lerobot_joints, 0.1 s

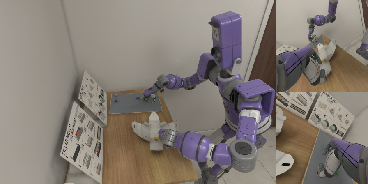R joints 34 43 -4 123 25 -87 38, 475 -315 76, 0 0 -100, 96 -27 0, 20, tips 17 22 106, 17 71 108, 6 44 74, -10 40 66. L joints 104 59 -89 102 122 -55 -65, 457 140 117, -1 -14 -99, 4 99 -14, 10, tips 18 -29 106, 18 -65 108, 6 -43 74, -10 -40 66. Torso joints 406. Base. Camera 690 869 948, -10 -84 -54, -99 13 -3
{"right_j1.pos": 33.6, "right_j2.pos": 43.2, "right_j3.pos": -3.9, "right_j4.pos": 122.7, "right_j5.pos": 25.4, "right_j6.pos": -86.8, "right_j7.pos": 37.9, "right_grip.pos": 21, "right_thumb_x.pos": 16.5, "right_thumb_y.pos": 22.4, "right_thumb_z.pos": 106.4, "right_index_x.pos": 17.0, "right_index_y.pos": 71.2, "right_index_z.pos": 107.6, "right_middle_x.pos": 6.4, "right_middle_y.pos": 43.8, "right_middle_z.pos": 73.9, "right_ring_x.pos": -9.9, "right_ring_y.pos": 40.1, "right_ring_z.pos": 66.0, "left_j1.pos": 104.4, "left_j2.pos": 58.9, "left_j3.pos": -89.0, "left_j4.pos": 101.7, "left_j5.pos": 121.5, "left_j6.pos": -55.0, "left_j7.pos": -65.0, "left_grip.pos": 11, "left_thumb_x.pos": 17.7, "left_thumb_y.pos": -29.0, "left_thumb_z.pos": 106.4, "left_index_x.pos": 17.6, "left_index_y.pos": -65.2, "left_index_z.pos": 107.7, "left_middle_x.pos": 6.4, "left_middle_y.pos": -43.3, "left_middle_z.pos": 74.1, "left_ring_x.pos": -9.9, "left_ring_y.pos": -40.2, "left_ring_z.pos": 65.9, "t1.pos": 406.4, "forward.pos": 0.0, "left.pos": 0.0, "turn_left.pos": 0.0}

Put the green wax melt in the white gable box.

{"right_j1.pos": 29.2, "right_j2.pos": 46.8, "right_j3.pos": 3.3, "right_j4.pos": 117.8, "right_j5.pos": 30.1, "right_j6.pos": -81.2, "right_j7.pos": 34.4, "right_grip.pos": 21, "right_thumb_x.pos": 16.4, "right_thumb_y.pos": 22.3, "right_thumb_z.pos": 106.4, "right_index_x.pos": 17.0, "right_index_y.pos": 71.2, "right_index_z.pos": 107.5, "right_middle_x.pos": 6.4, "right_middle_y.pos": 43.3, "right_middle_z.pos": 73.5, "right_ring_x.pos": -10.0, "right_ring_y.pos": 40.1, "right_ring_z.pos": 66.1, "left_j1.pos": 104.5, "left_j2.pos": 58.9, "left_j3.pos": -89.0, "left_j4.pos": 101.7, "left_j5.pos": 121.5, "left_j6.pos": -55.0, "left_j7.pos": -64.9, "left_grip.pos": 11, "left_thumb_x.pos": 17.8, "left_thumb_y.pos": -28.9, "left_thumb_z.pos": 106.4, "left_index_x.pos": 17.5, "left_index_y.pos": -65.0, "left_index_z.pos": 107.6, "left_middle_x.pos": 6.4, "left_middle_y.pos": -43.4, "left_middle_z.pos": 74.3, "left_ring_x.pos": -9.9, "left_ring_y.pos": -40.2, "left_ring_z.pos": 66.0, "t1.pos": 406.4, "forward.pos": -0.2, "left.pos": 0.1, "turn_left.pos": 0.0}
